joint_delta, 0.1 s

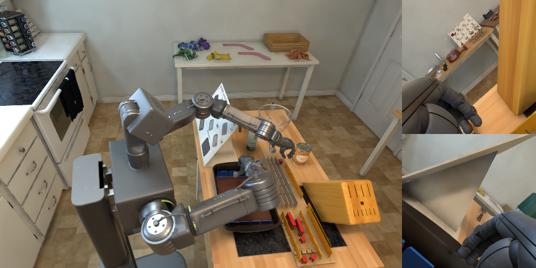R joints 103 3 -133 81 48 10 61, 531 145 982, 8 32 -94, 25 91 33, 13, tips 12 27 104, 20 52 105, 5 53 105, -8 33 55, -18 33 50. L joints 100 21 -110 70 67 -41 54, 713 65 1076, 20 -5 -98, -95 22 -20, 6, tips 12 -30 104, 20 -48 105, 5 -49 105, -8 -34 56, -18 -33 50. Torso joints 778. Base. Camera 41 -575 1894, 27 72 -64, 94 -33 3

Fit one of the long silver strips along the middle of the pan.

R519505497514505499510499t500500499i501500500m500499500r500500500l500500499 L500500500501499500501501t500500500i500500500m500500500r500500500l500500500 B500500500
